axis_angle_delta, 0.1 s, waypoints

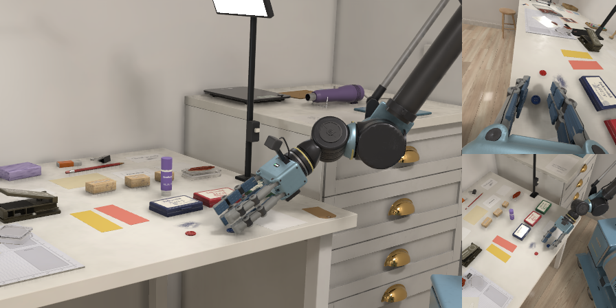R 132 630 34, -41 72 -56, 87 50 0, 46. Camera -1314 484 492, 97 10 -22, 11 -99 3

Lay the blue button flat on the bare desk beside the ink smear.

position: -0.4 0.7 3.0; rotation: -0.88 0.47 0.11 0.4; gripper: 6.0
